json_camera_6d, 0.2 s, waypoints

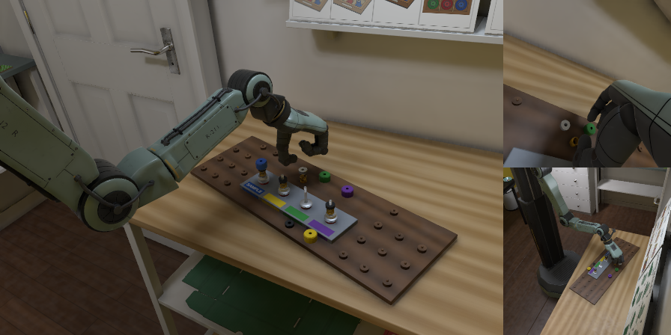R 122 -18 1059, 11 82 57, 88 -35 32, 15, tips 22 32 129, 23 81 131, 8 52 89, -14 48 80. Base. Camera 1473, -12 -82 -57
{"arm": {"position": [0.122, -0.018, 1.059], "rotation": [-0.461, -0.464, 0.757, 0.880, -0.346, 0.324], "gripper": 0.015, "thumb": [0.022, 0.032, 0.129], "index": [0.023, 0.081, 0.131], "middle": [0.008, 0.052, 0.089], "ring": [-0.014, 0.048, 0.080]}, "base": [0.000, 0.000, 0.000]}

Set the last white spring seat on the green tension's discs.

{"arm": {"position": [0.125, -0.012, 1.094], "rotation": [-0.325, -0.505, 0.800, 0.938, -0.278, 0.206], "gripper": 0.016, "thumb": [0.022, 0.032, 0.128], "index": [0.023, 0.081, 0.130], "middle": [0.008, 0.052, 0.089], "ring": [-0.014, 0.048, 0.080]}, "base": [0.000, 0.000, 0.000]}
